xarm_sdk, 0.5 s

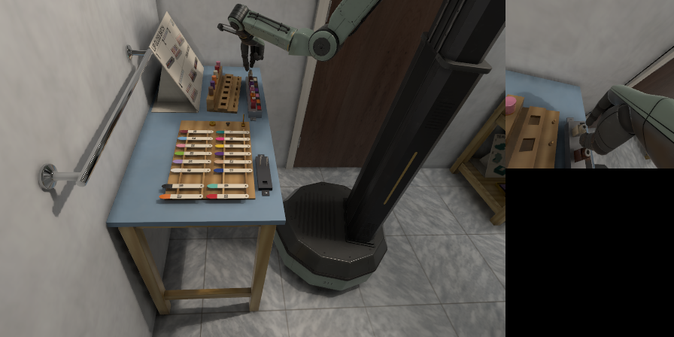R 538 -291 866, 0 0 -100, -36 -93 0, 8, tips 19 36 149, 21 75 150, 8 53 90, -14 48 80. Base. Camera 328 937 1415, 9 -71 -69, -98 -18 6
arm.set_servo_cartesian([538.1, -291.3, 865.7, -180.0, 0.2, -21.1])
arm.set_gripper_position(62)
arm.move_thumb(19.2, 36.3, 149.2)
arm.move_index(20.9, 74.7, 150.1)
arm.move_middle(8.0, 52.9, 89.5)
arm.move_ring(-13.6, 48.5, 79.6)
base.move(0.0, 0.0, 0.0)

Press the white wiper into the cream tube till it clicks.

arm.set_servo_cartesian([540.1, -284.9, 851.6, -180.0, 0.2, -21.1])
arm.set_gripper_position(59)
arm.move_thumb(19.4, 36.0, 149.2)
arm.move_middle(8.0, 52.9, 88.8)
arm.move_ring(-13.6, 48.5, 79.7)
base.move(0.2, 0.0, 0.0)
